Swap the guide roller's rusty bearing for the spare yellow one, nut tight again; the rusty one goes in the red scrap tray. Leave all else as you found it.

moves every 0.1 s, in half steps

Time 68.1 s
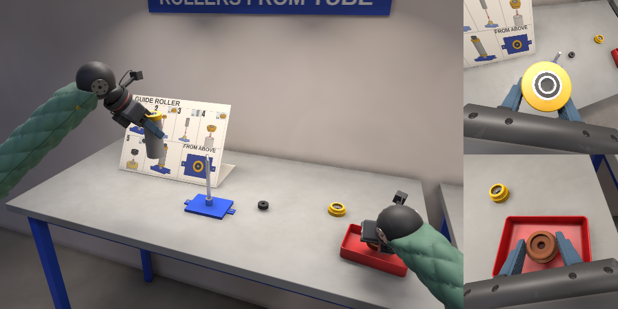C525 R598656435516571569597500476052e615623273 L450595476548577542566500425049e334626404

R498538496e489516510
R499516497e492510512
Re494506513
hold
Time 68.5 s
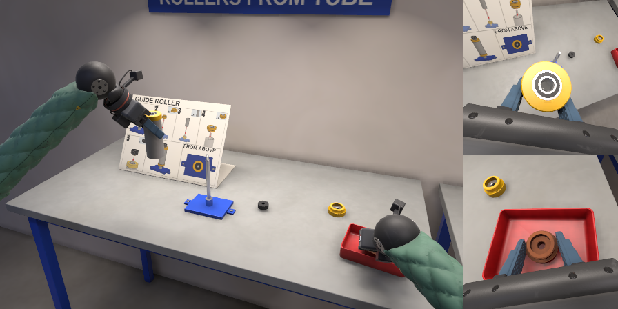C525 R597660435517571569597500476052e614625273 L450595476548577542566500425049e334627404

hold
R501498498501500498517
hold
hold
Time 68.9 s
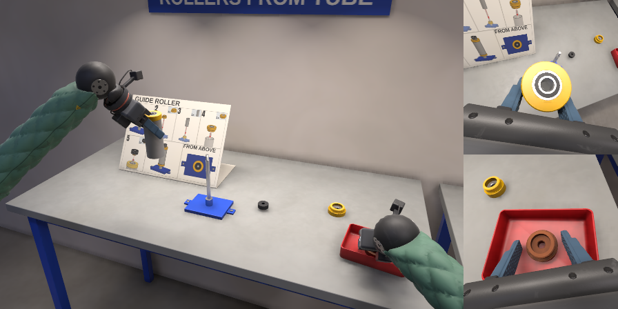C525 R598660435517570569597500476069e614625273 L450595476548577542566500425049e334626404

hold
R500496496
R500480496
R499456497
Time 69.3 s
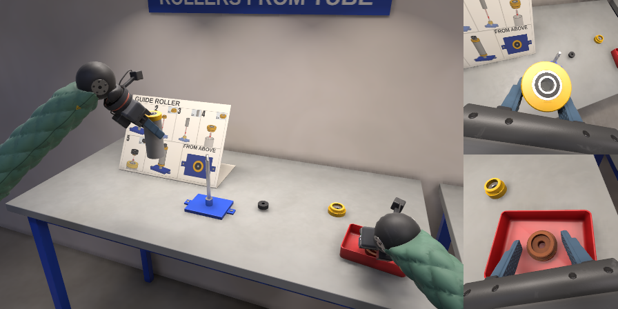C525 R598657435517570569597500476069e615624273 L450595476548577542566500425049e334626404

R490440520502496501500
R478434552504492500500
R465442580506490499500
R458460592506488499500
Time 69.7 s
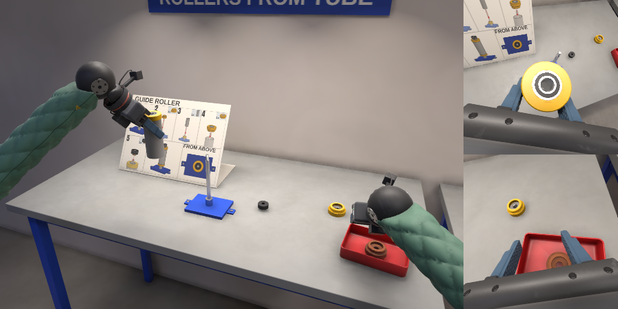C525 R592646448513568572598500482069e613621282 L450595476548577542566500425049e334626404

R454480597507488500500e459498597
R459496593508488498500
R468510575508488498500
R481520547506492499500
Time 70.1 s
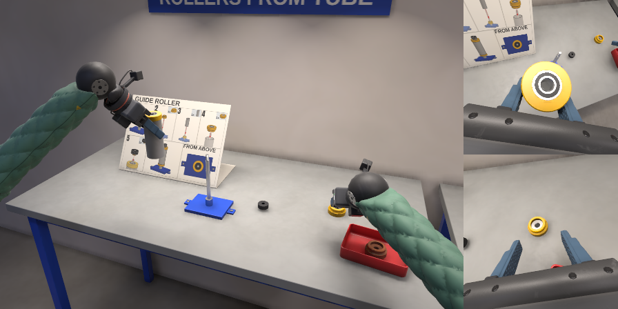C525 R585647466507565576600500491069e605621299 L450595476548577542566500425049e334626405

R493516522503496499500
R498506506503498499500
hold
hold
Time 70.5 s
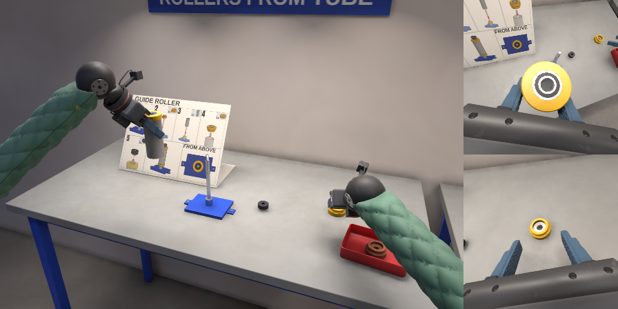C525 R584648468506564577600500492069e603622301 L450595476548577542566500425049e334626405

hold
hold
R501508510
R500520526
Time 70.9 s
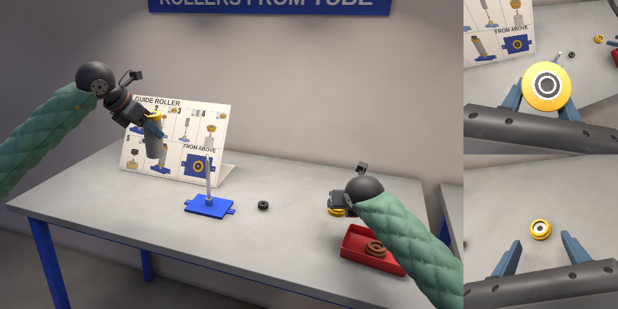C525 R584650470506564577600500492069e603622302 L450595476548577542566500425049e334626404

R500532540
R501538546499500502500
R501536543
R502528534500500500500
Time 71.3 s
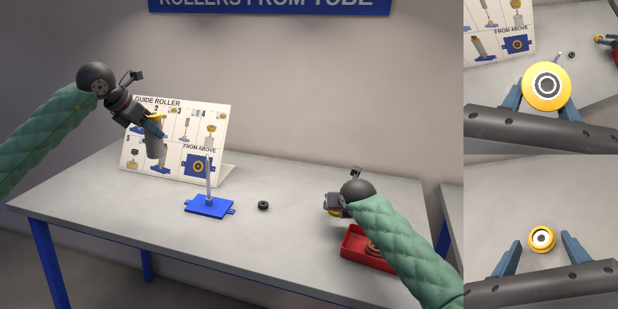C525 R584658480505565576600501493069e596624311 L450595476548577542566500425049e334626405

R501520524
R502514516
R502508508
hold
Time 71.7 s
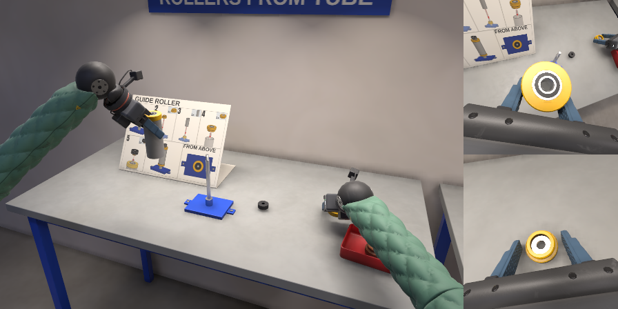C525 R584661484506565576600500492069e593625315 L450595476548577542566500425049e334626405

R499496497
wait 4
R500496496
hold
hold
hold
R501496498500500500460
R501496498500500500460
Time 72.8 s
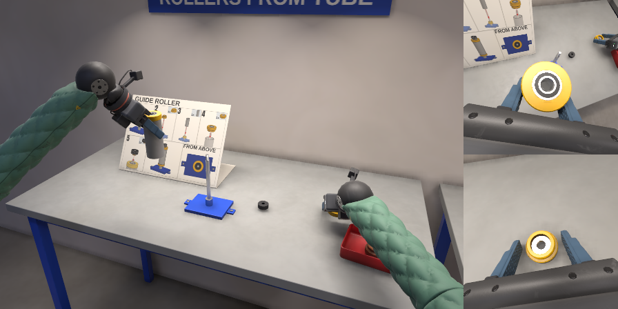C525 R584661484506565576600500492069e593625315 L450595476548577542566500425049e334626405

R499496497500500500460
R500496496500500500460
R500496496500500500490
R499496497500500500490
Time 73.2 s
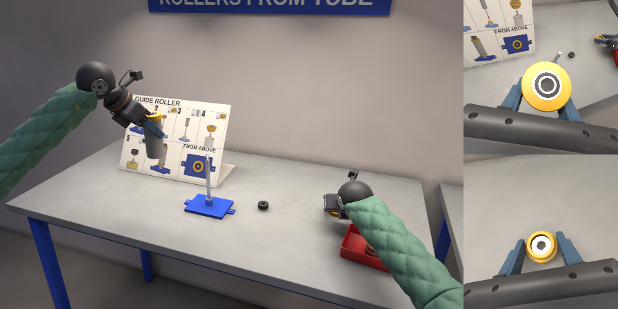C525 R584661484506565576600500492053e593625315 L450595476548577542566500425049e334626405

R497484498500500500490
R492464497
R478440498502494501500
R455424500502486501500
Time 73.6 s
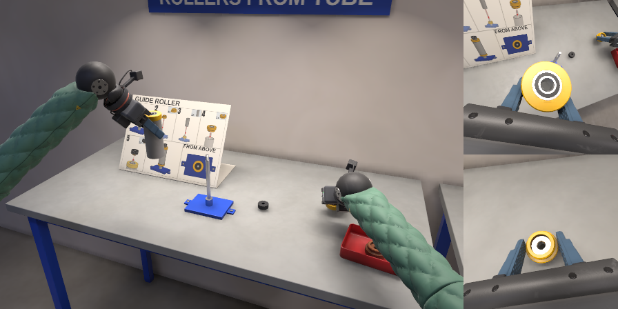C525 R581653484503564577600500495053e594622315 L450595476548577542566500425049e334626405

R434418503500478500500
R421422504500474500500
R416428505500474500500
R411434502500474500500e482472539
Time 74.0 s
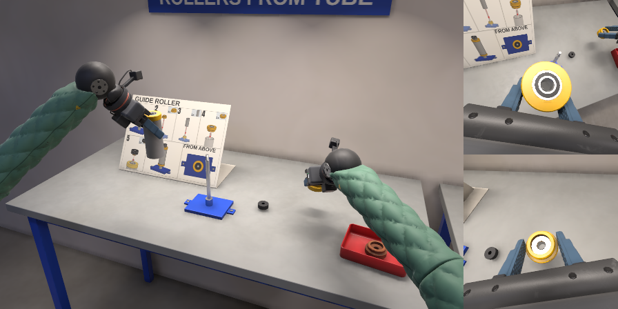C525 R564638485490565576599500513053e594616319 L450595476548577542566500425049e334626405

R405434503500474500500e478472541
R407438504502476501500e473478542
R402440504502478501500
R404444502500478500500
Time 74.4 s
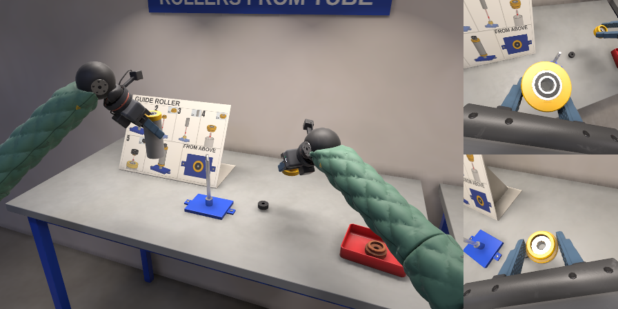C525 R543625487477564573595500530053e591611325 L450595476548577542566500425049e334626405

R404448502500478500500
R402450504500478500500
R400452504500478500500
R401454503500478500500
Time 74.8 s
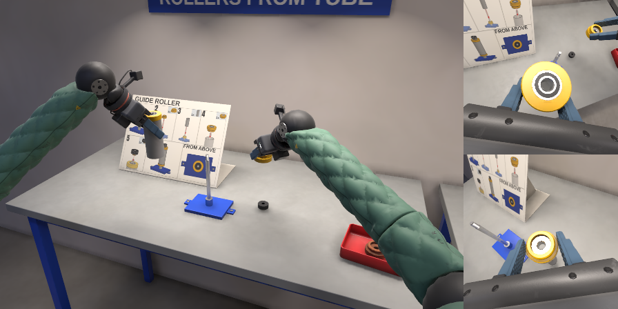C525 R522616488466565568589500545053e585606333 L450595476548577542566500425049e334626405

R399458502499476502500
R395460501501474503500
R395464501502472501500
R392468502500470500500
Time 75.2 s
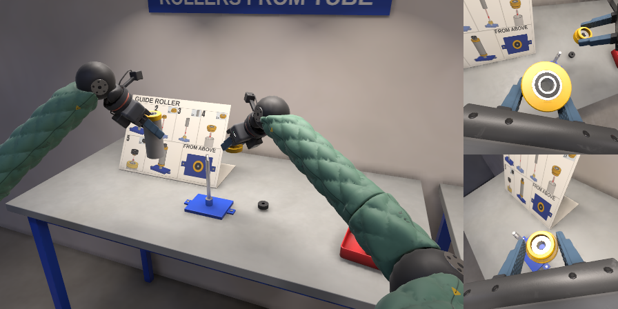C525 R499609490452564560578500562053e576603342 L450595476548577542566500425049e334626405

R399478502500468500500
R416492498502468501500
R440506497502472501500
R467516496500482500500
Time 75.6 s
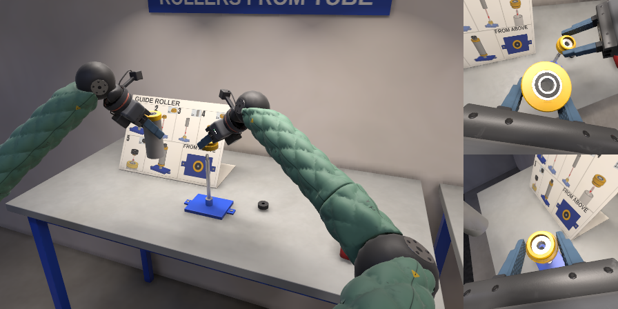C525 R483609490441564548563500577053e566603349 L450595476548577542566500425049e334626405

R486514496500490500500
hold
R498496496
hold
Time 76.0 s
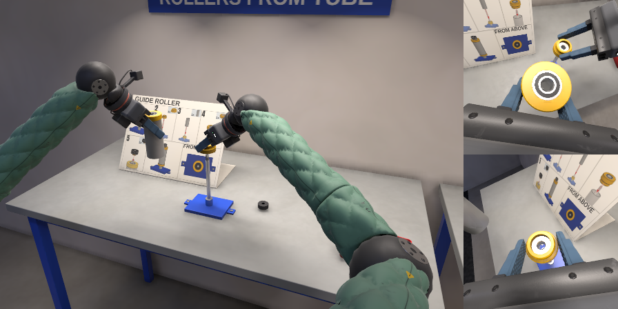C525 R482611490439564547561500579053e564604350 L450595476548577542566500425049e334626405

hold
hold
R502498497
R502508497
R503518495
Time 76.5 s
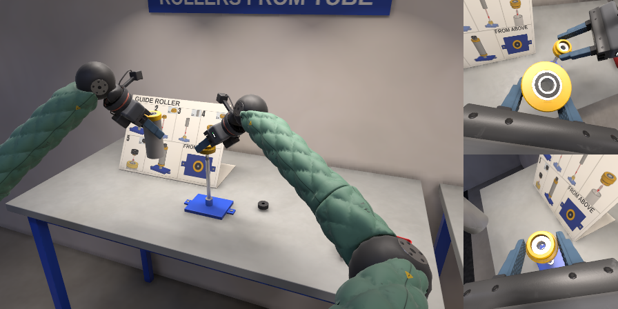C525 R481612490439564547561500579053e564604350 L450595476548577542566500425049e334626405

R500528496
R500534496
R500540496
R502546497
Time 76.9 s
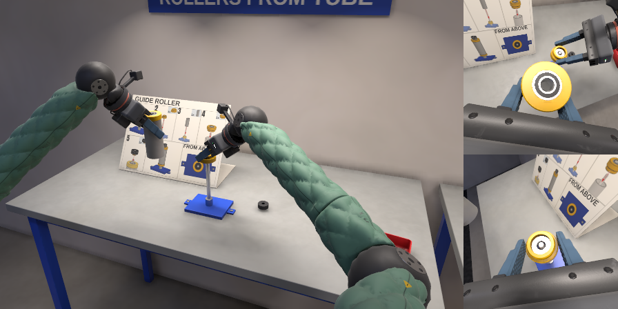C525 R482620490439564547561500579053e563609349 L450595476548577542566500425049e334626405

R501562498
R501578498
R500590496
R500588496
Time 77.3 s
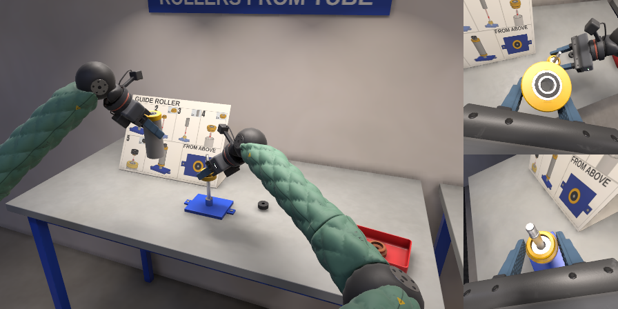C525 R482636490439564547561500579053e561617347 L450595476548577542566500425049e334626405

R500574496
R502562497
R502538497
R500526496
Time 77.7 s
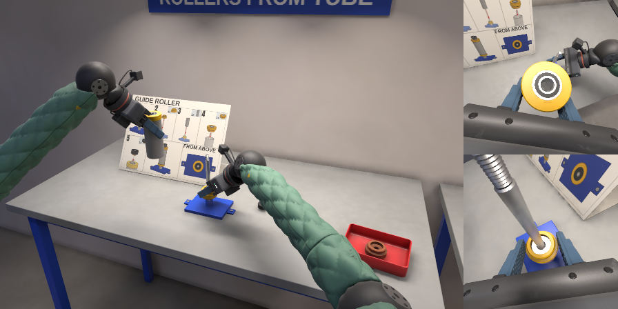C525 R482650490439564547561500579053e559623345 L450595476548577542566500425049e334626405

hold
R501500498
hold
hold
R502496497500500500519
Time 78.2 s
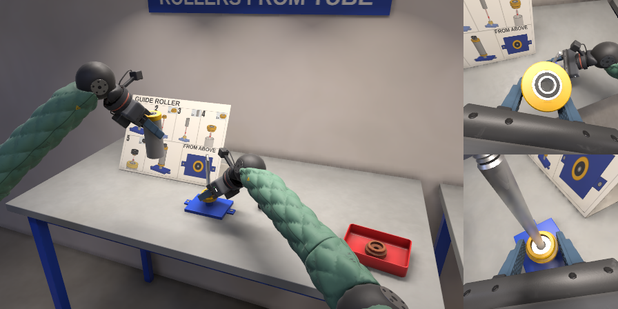C525 R481652490439564547561500579053e559624345 L450595476548577542566500425049e334626405

hold
hold
hold
R503492495
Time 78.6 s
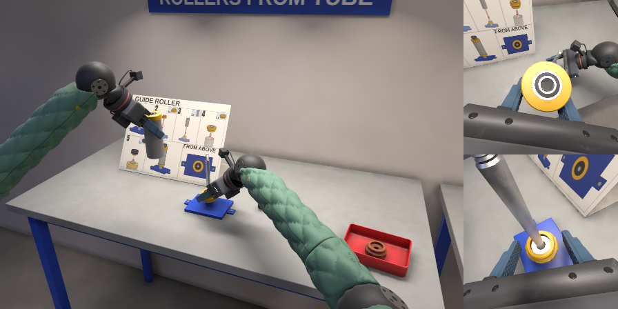C525 R482652490439564547561500579072e559624345 L450595476548577542566500425049e334626405

R517482485
R538470474
R558462469501498498500
R568458468502492494500e528490487
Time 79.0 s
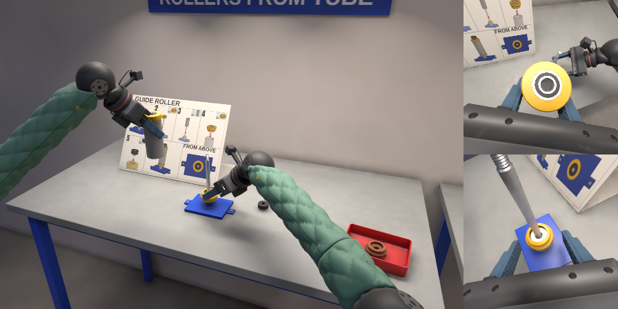C525 R489648486440565547561500579072e566623341 L450595476548577542566500425049e334626405

R558466476500482486500
R549478484499474480500
R539482492500470478500
R538488493499470476500
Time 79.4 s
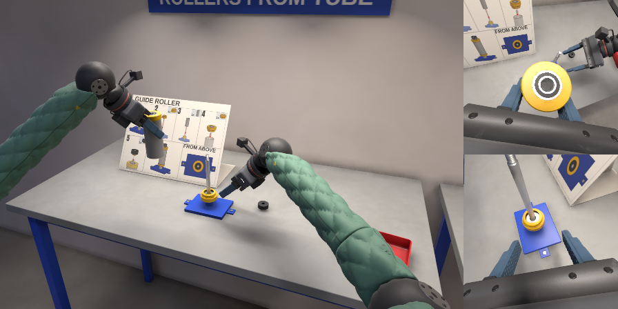C525 R500643483441572537546493588072e570616341 L450595476548577542566500425049e334626405

R539488494499468476500
R541488495499468476500
R540490497501470477500
R536492499501470477500
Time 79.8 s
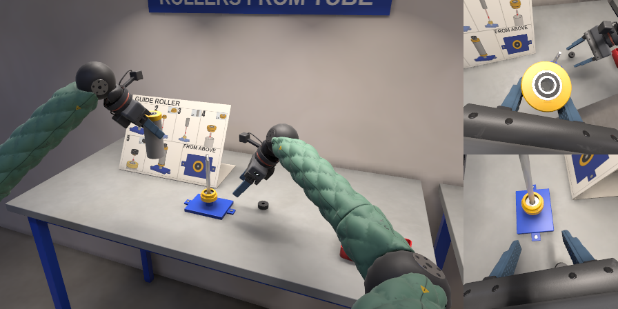C525 R508641483448582524523487596072e569607346 L450595476548577542566500425049e334626405

R537494502499468476500
R534496503499470476500
R532498502499470476500
R534498503501470477500 L504494498
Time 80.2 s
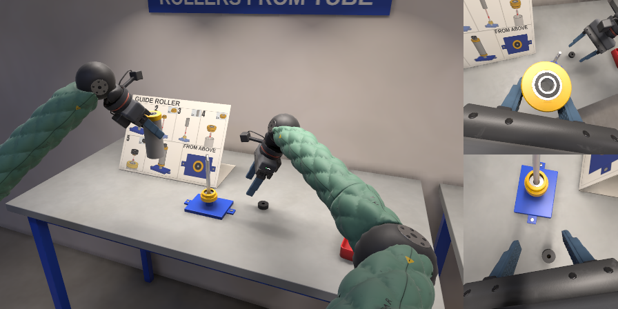C525 R516641484459590512497485599072e564598352 L450595476548577542566500425049e334626405

R528502504501470477500 L519494503
R530504505500470474500 L538496510
R527506506500470474500 L562496518
R524506503502470475500 L578496526
